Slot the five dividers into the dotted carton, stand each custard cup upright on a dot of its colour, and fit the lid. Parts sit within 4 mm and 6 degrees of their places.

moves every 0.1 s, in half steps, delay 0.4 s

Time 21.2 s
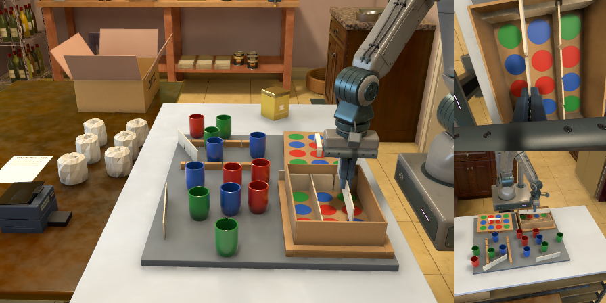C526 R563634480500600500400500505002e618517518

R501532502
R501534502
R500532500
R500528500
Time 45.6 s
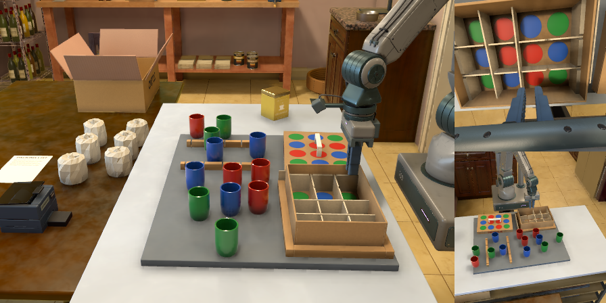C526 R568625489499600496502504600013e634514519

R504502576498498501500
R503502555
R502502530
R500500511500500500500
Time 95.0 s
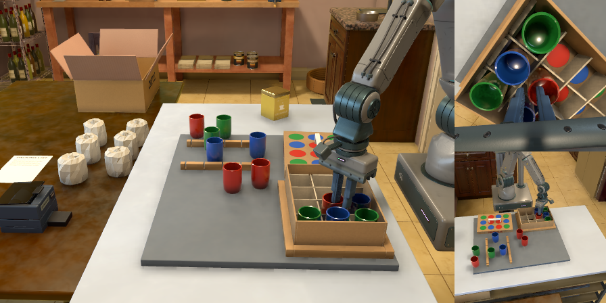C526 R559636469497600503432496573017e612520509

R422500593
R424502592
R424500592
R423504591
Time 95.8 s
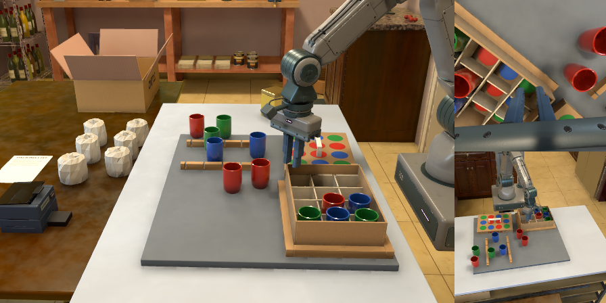C526 R532628503497600503432496573017e605522520

hold
R499500503
hold
hold
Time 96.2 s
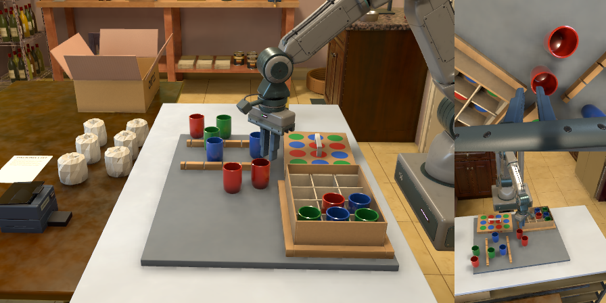C526 R522631514497600503432496573017e598526524

R500520500
R499540498
R501548497
R502542499
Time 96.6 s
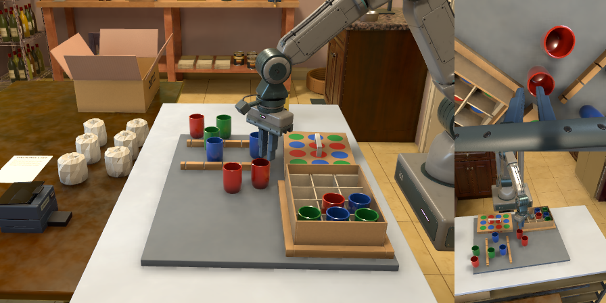C526 R522631514497600503432495573017e598526524

R502524499
hold
hold
hold
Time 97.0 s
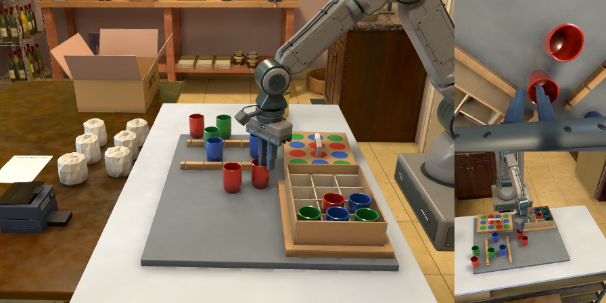C526 R522639514497600503432495573017e594528524

R500500500500498500497
hold
R500500500500500500497
hold
R500500500500500500497
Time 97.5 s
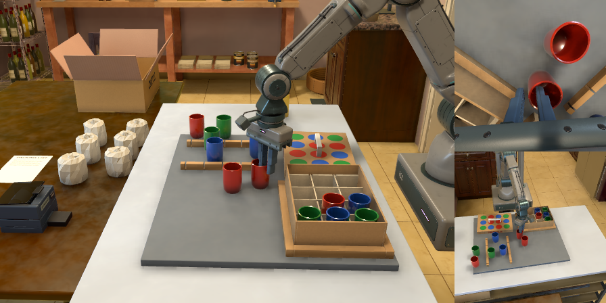C526 R522641514497600503432495573015e593529524

hold
R500500500500500500497
hold
hold
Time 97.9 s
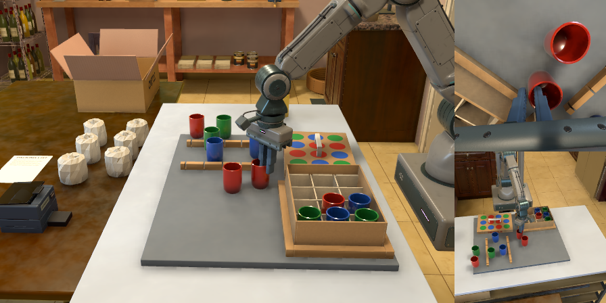C526 R522641514497600503432495573007e593529524

hold
R501490502
R500472500500500500507
R500444500
R500418500
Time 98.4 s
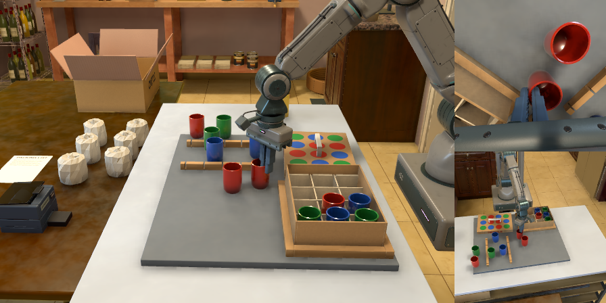C526 R522641514497600503432495573005e593529524

R503402492
R512402478
R524426453
R539460427
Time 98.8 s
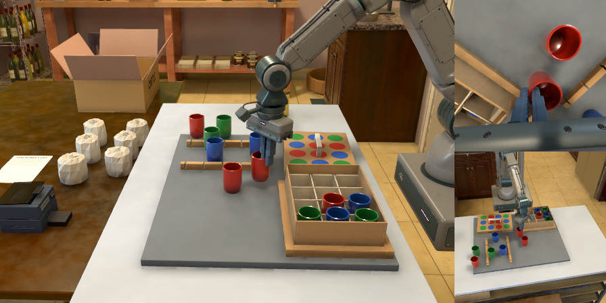C526 R522631514496600503432495573005e598526524

R548490408
R550500401
R551500403
R551500403
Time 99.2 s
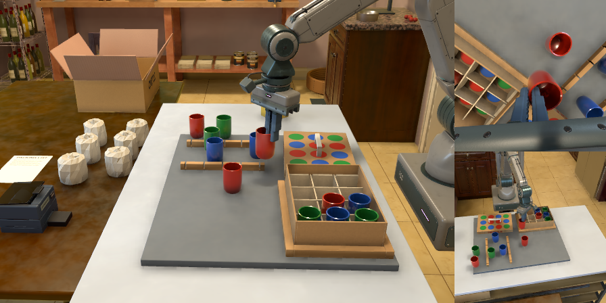C526 R526616508496600503432495573005e606522523

R550506406
R546514412
R538520430
R526522452
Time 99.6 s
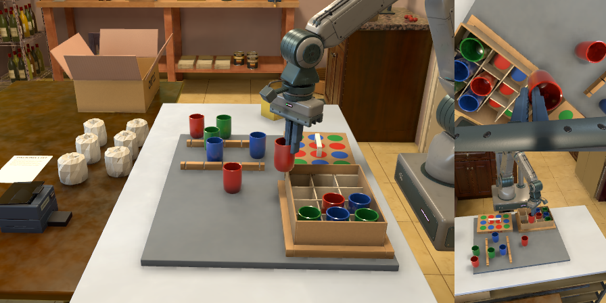C526 R537616485496600503432495573005e612520516

R512516476
R505508491
hold
hold
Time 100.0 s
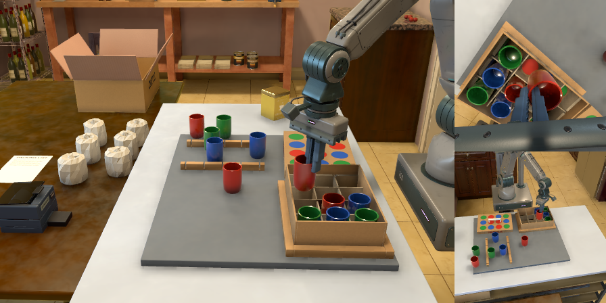C526 R545619470496600503432495573005e612520511

hold
R498500501
hold
R498500501
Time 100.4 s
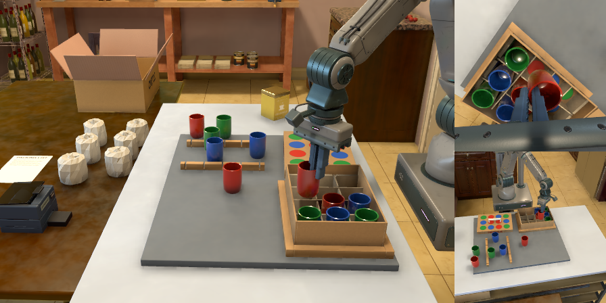C526 R545620469497600503432496573005e612520511

R498500501
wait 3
R500516500
R500534500
R500556500
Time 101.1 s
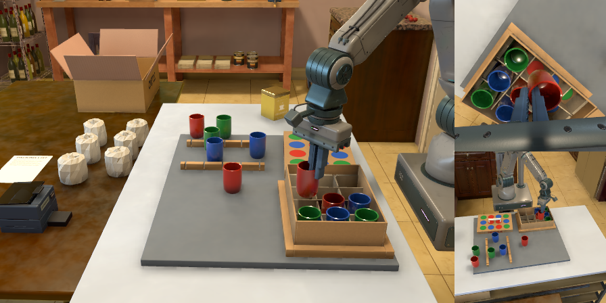C526 R545620469497600503432496573005e611520511

R501566502
R501566502
R500558500
R500540500
R500526500
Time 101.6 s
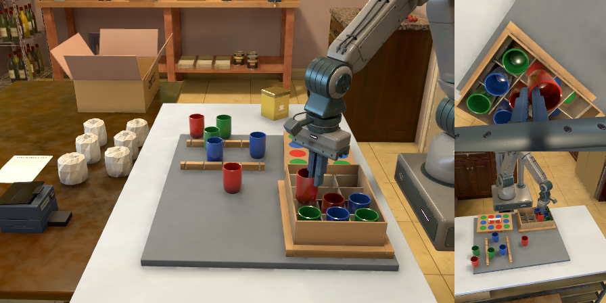C526 R545628469497600503432496573005e607523509

R500512500
hold
hold
hold
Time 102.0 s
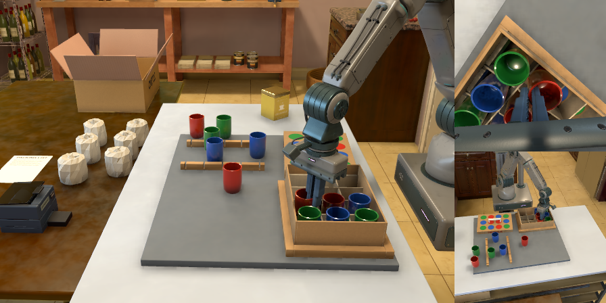C526 R545639469497600503432496573005e602525507

hold
R500500500500500500512
hold
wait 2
R501490502
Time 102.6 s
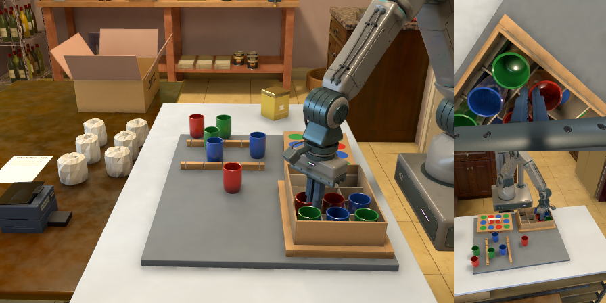C526 R545640469497600503432496573005e602525507

R501470502
R491450510
R474438526500504500500
R453450548497508499500
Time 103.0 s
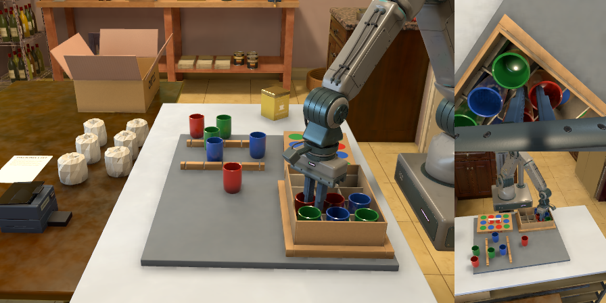C526 R545640469497600503432496573017e602525507

R433474567497512497500
R423494580497512497500
R419500581497512497500
R419500581497512497500
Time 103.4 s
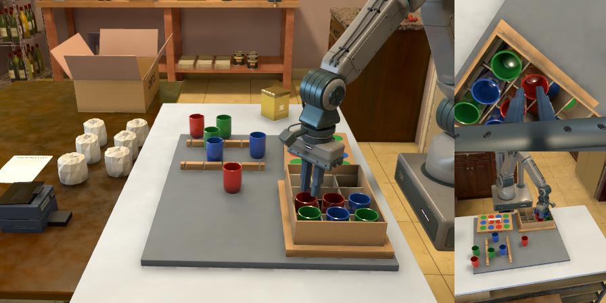C526 R540629474497600502434496575017e605523511

R419500581497512497500
R418500580497514499500
R419500581497514499500
R420504579497512499500
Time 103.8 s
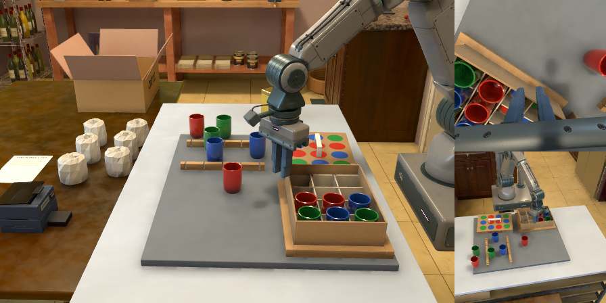C526 R524628491499600500440500580017e597527517

R423512575497512499500
R437516561497510499500
R459518543497508499500
R480512524
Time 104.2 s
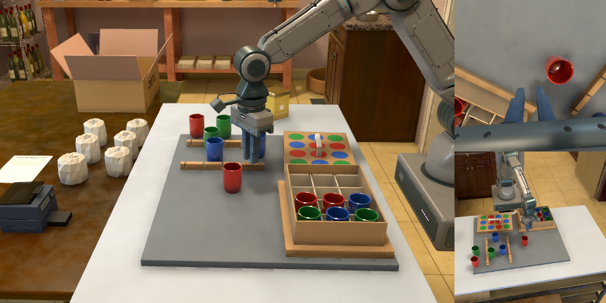C526 R508628507501600498448502585017e587534523

R490506508
R496500502501500502500
hold
hold
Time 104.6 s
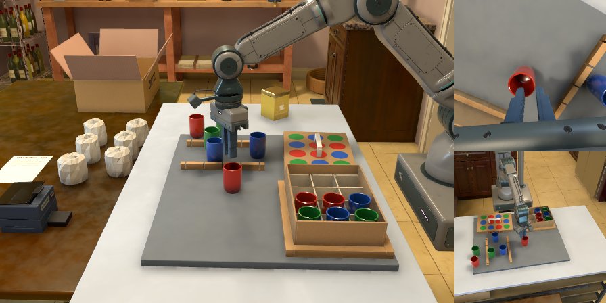C526 R499631517502600496453504588017e579541527

R501520497
R499540498
R499548498
R500540500
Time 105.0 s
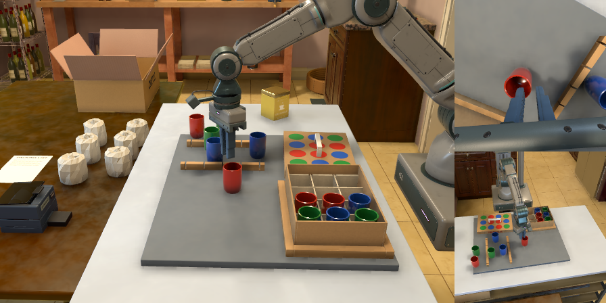C526 R498631517501600496453504588017e579541527

R502524499
hold
hold
hold
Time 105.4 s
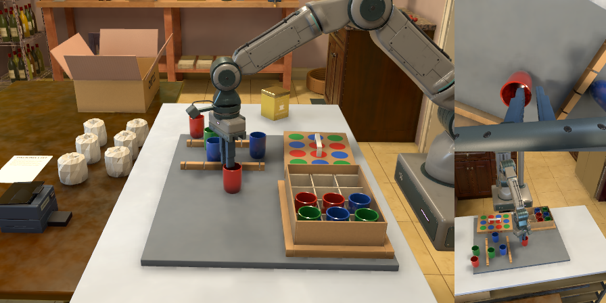C526 R498639517501600496453504588017e577543527

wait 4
R500500500500500500497
hold
R502500499500500500497
hold
R500500500500500500497
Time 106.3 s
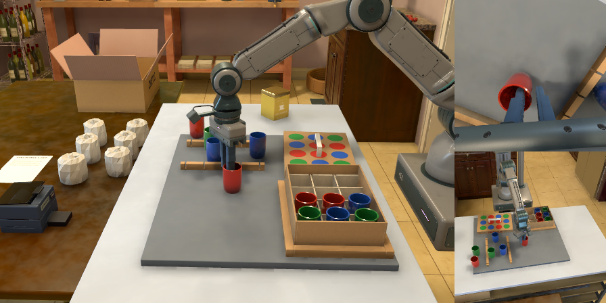C526 R498641517501600496453504588014e576544527

hold
R501500502500500500497
hold
R500490500
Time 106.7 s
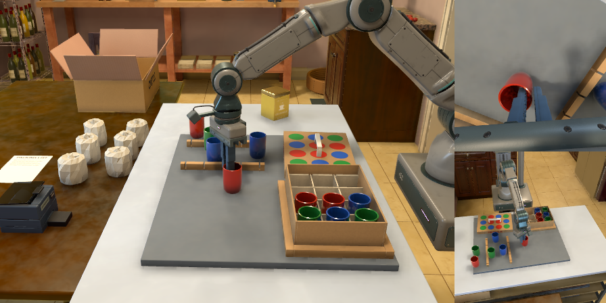C526 R498641517501600496453504588006e576544527

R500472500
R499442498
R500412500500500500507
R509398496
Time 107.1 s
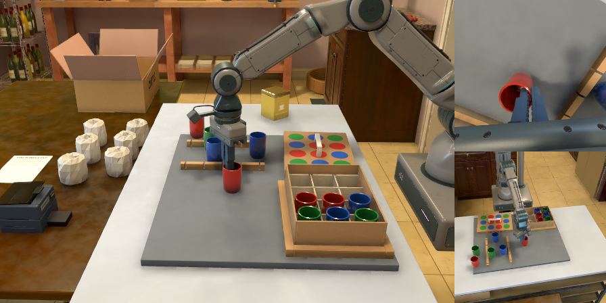C526 R498640517501600496453504588004e577543527

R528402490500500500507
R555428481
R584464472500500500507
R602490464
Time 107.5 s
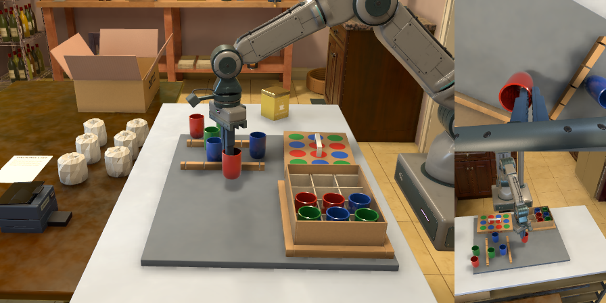C526 R498627517501600496453504588006e580540527

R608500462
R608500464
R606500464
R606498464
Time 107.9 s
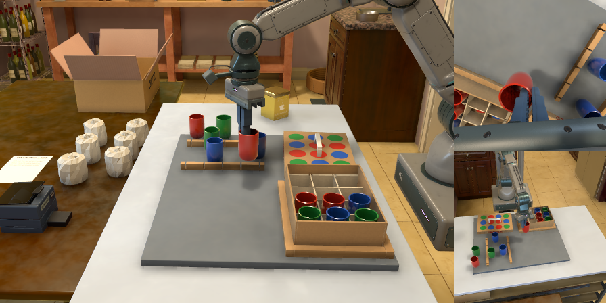C526 R514615511500600496453503588005e596527525

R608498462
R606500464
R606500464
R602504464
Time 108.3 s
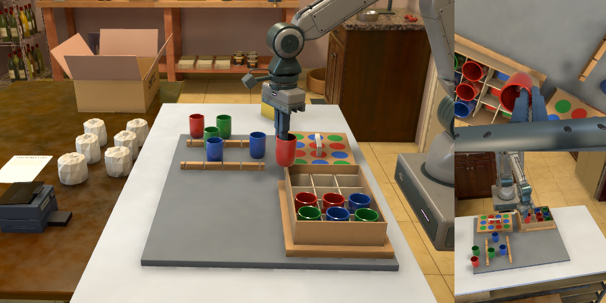C526 R535616504500600496453503588005e613519522

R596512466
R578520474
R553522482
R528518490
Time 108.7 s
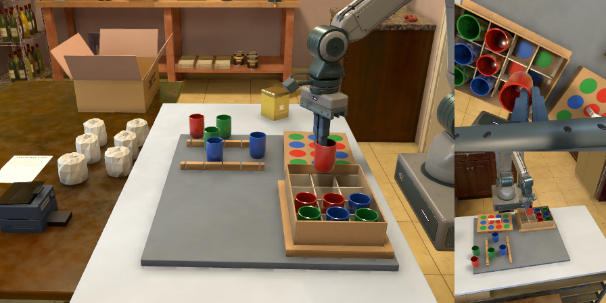C526 R554616497500600496453503588005e626515521

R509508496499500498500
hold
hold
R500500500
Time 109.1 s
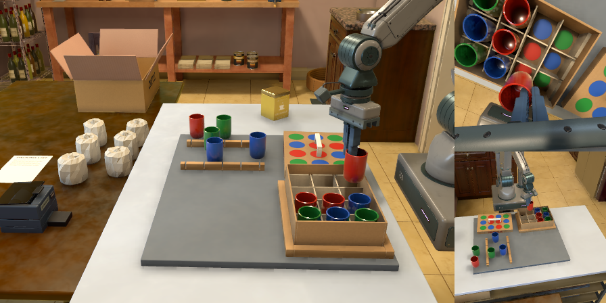C526 R569620491501600496453504588005e637513520

R500510500
R500526500
R500544500
R500562500
R500568500
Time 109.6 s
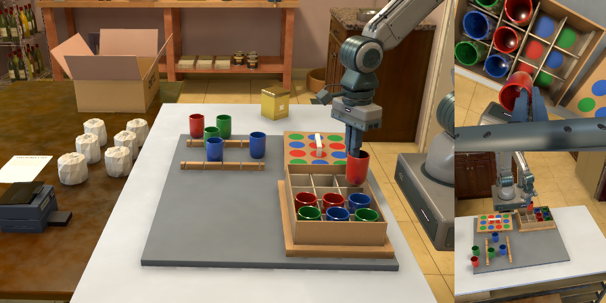C526 R569620491501600496453504588005e637513520

R500562500
R498546501
R501532502
R500520500
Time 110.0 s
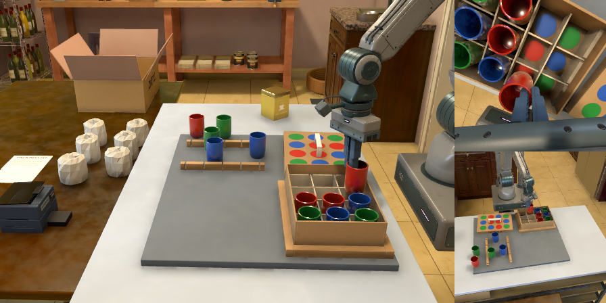C526 R569630491501600496453504588005e628515519

R500508500
hold
hold
R500500500500500500512
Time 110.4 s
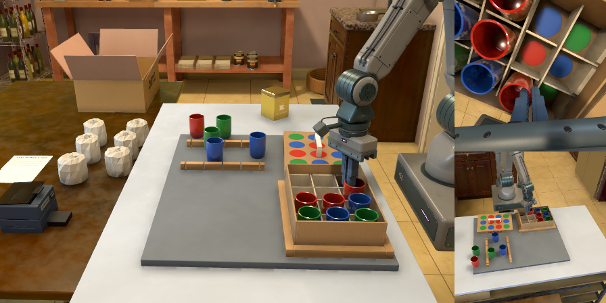C526 R569639491501600496453504588005e622516518

hold
hold
hold
R501490502
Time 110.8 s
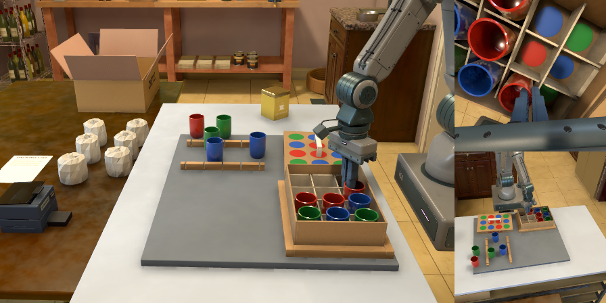C526 R569640491501600496453504588008e622516518

R501470502
R491450510500504500500
R474438530499508503500
R452450557499516503500
R433474578499520503500
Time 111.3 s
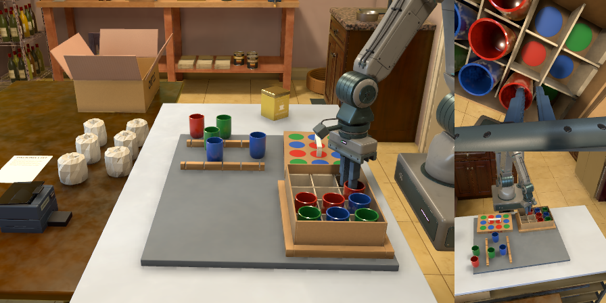C526 R569638492501600496453504588017e624515519

R423494586497524503500
R418502590498526505500
R422500593500526504500
R422500593500524506500
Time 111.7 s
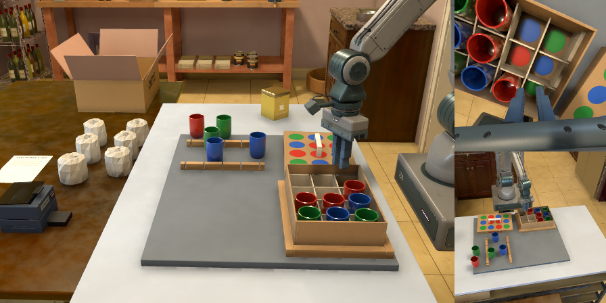C526 R560628501499600495461504592017e628515521

R421500591500524506500
R421500591500524506500
R421500591500526504500
R421500591500526504500
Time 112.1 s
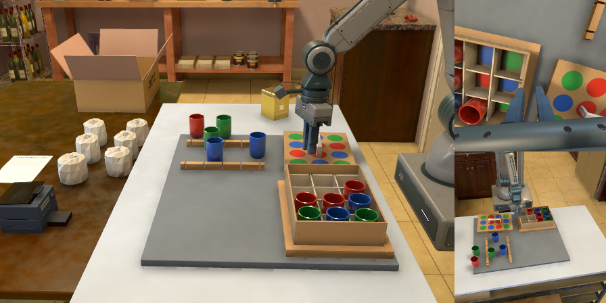C526 R544628520495600494478504597017e618517526

R421500591500526506500
R421500591500524506500
R421500591500524506500
R422500593500524506500
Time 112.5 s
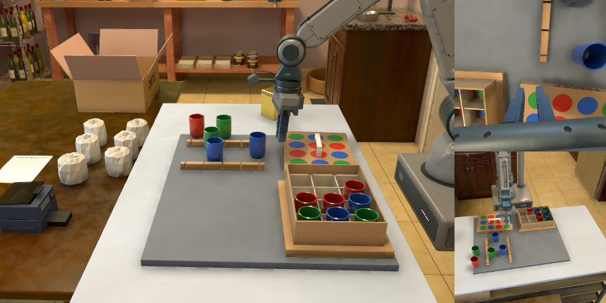C526 R529628539491599495495504600017e607522531

R421500591502526506500
R421498591502526506500
R421500591502524506500
R422500593500524506500
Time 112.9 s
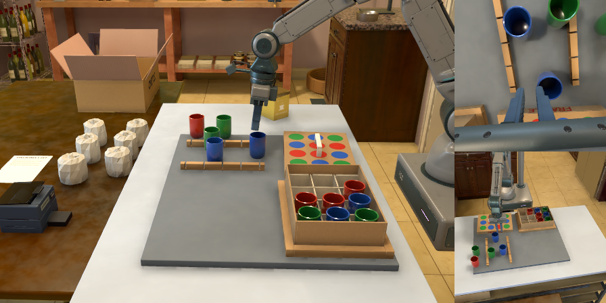C526 R513628558487599497512504599017e596529538

R422500593502526506500
R422500593502526506500
R423504591502524506500
R424510588502524506500
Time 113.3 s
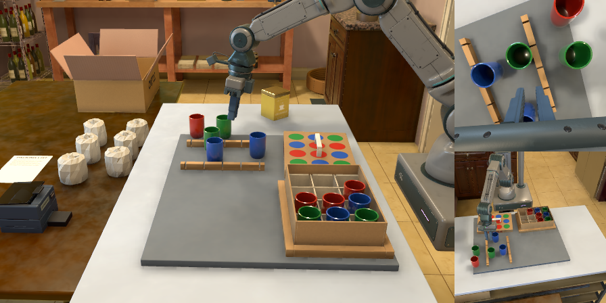C526 R497627577483599501530504595017e584540545

R436514574502520506500
R456516551504514505500
R477510527503508503500
R489502511
